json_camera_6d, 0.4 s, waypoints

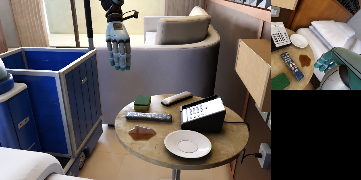R -48 -113 919, 2 92 40, 21 38 -90, 85, tips 18 5 148, 25 108 149, 5 107 149, -15 106 145, -33 108 129. Camera 1013, -2 -92 -40
{"arm": {"position": [-0.048, -0.113, 0.919], "rotation": [0.977, -0.099, 0.187, 0.211, 0.383, -0.899], "gripper": 0.085, "thumb": [0.018, 0.005, 0.148], "index": [0.025, 0.108, 0.149], "middle": [0.005, 0.107, 0.149], "ring": [-0.015, 0.106, 0.145], "little": [-0.033, 0.108, 0.129]}}

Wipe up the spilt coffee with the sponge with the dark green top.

{"arm": {"position": [-0.016, -0.070, 0.948], "rotation": [0.748, -0.280, 0.602, 0.663, 0.282, -0.693], "gripper": 0.081, "thumb": [0.018, 0.007, 0.148], "index": [0.025, 0.105, 0.149], "middle": [0.005, 0.105, 0.149], "ring": [-0.015, 0.106, 0.145], "little": [-0.033, 0.108, 0.130]}}
